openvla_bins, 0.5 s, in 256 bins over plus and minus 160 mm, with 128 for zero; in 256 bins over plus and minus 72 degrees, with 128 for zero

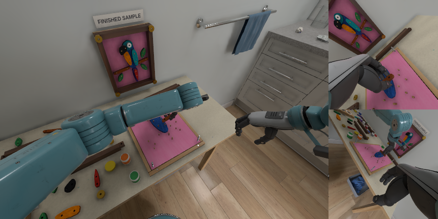R 290 92 464, 0 66 75, -77 -48 42, 44, tips 15 17 125, 23 75 125, 6 76 126. L 20 27 598, 0 68 73, 61 58 -54, 11, tips 15 -32 124, 24 -58 125, 6 -58 125. Base. Head 0 49. Camera 554, 0 -66 -75

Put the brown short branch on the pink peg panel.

128 128 128 128 128 128 116 128 128 128 128 128 128 128 128 128 144 143 155 129 126 126 0 128 128 128 128 128 128 128 128 128 128 128 128 128 128
